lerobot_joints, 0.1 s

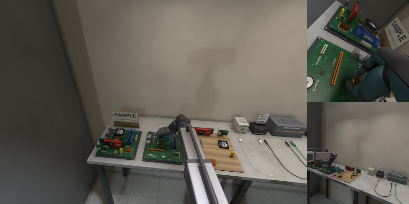R joints -1 87 184 36 -74 -72, 738 127 46, -1 2 -100, 38 93 1, 0, tips 19 35 122, 18 60 122, 6 34 81, -8 31 74, -18 32 65. Torso joints 635. Base. Camera 44 173 782, 85 1 -52, 2 -100 0
{"j1.pos": -1.2, "j2.pos": 87.0, "j3.pos": 184.5, "j4.pos": 36.2, "j5.pos": -74.4, "j6.pos": -72.2, "grip.pos": 0, "thumb_x.pos": 18.6, "thumb_y.pos": 34.6, "thumb_z.pos": 122.3, "index_x.pos": 17.6, "index_y.pos": 60.3, "index_z.pos": 122.1, "middle_x.pos": 6.4, "middle_y.pos": 34.4, "middle_z.pos": 81.3, "ring_x.pos": -7.7, "ring_y.pos": 31.0, "ring_z.pos": 74.3, "little_x.pos": -17.9, "little_y.pos": 31.6, "little_z.pos": 65.5, "t1.pos": 635.1, "forward.pos": 0.0, "left.pos": 0.0, "turn_left.pos": 0.0}

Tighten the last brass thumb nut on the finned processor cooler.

{"j1.pos": -1.2, "j2.pos": 87.0, "j3.pos": 184.3, "j4.pos": 36.2, "j5.pos": -74.4, "j6.pos": -72.2, "grip.pos": 4, "thumb_x.pos": 17.6, "thumb_y.pos": 29.6, "thumb_z.pos": 121.3, "index_x.pos": 14.6, "index_y.pos": 66.3, "index_z.pos": 122.1, "middle_x.pos": 7.2, "middle_y.pos": 34.1, "middle_z.pos": 80.4, "ring_x.pos": -7.7, "ring_y.pos": 31.1, "ring_z.pos": 74.3, "little_x.pos": -17.8, "little_y.pos": 31.6, "little_z.pos": 65.6, "t1.pos": 635.1, "forward.pos": -0.1, "left.pos": 0.0, "turn_left.pos": 0.0}
